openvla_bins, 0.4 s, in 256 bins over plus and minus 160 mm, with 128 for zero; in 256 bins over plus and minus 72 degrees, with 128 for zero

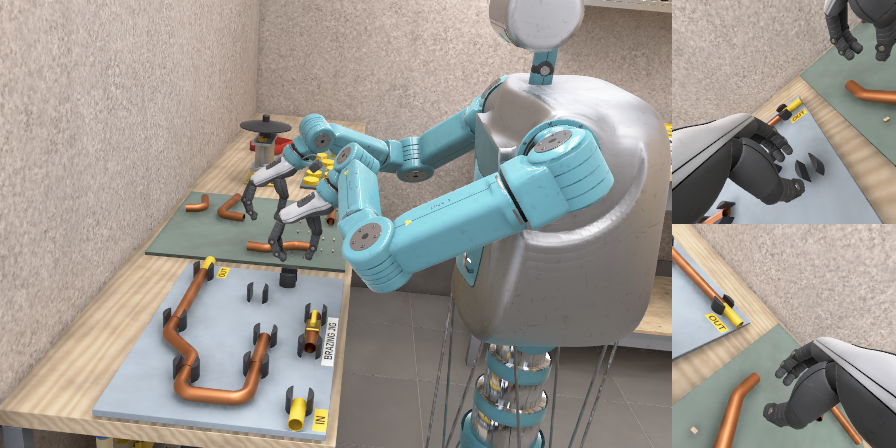R -162 -23 1486, -8 92 38, -100 -6 -6, 37, tips 15 21 124, 24 73 125, 6 73 126. L -81 59 1306, -8 93 37, 99 4 12, 36, tips 15 -21 124, 23 -73 126, 6 -73 126. Base. Camera 634, 8 -93 -37

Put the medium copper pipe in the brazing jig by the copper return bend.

128 128 128 128 128 128 98 128 128 128 128 128 128 128 128 128 128 128 128 128 128 128 98 128 128 128 128 128 128 128 128 128 124 35 123
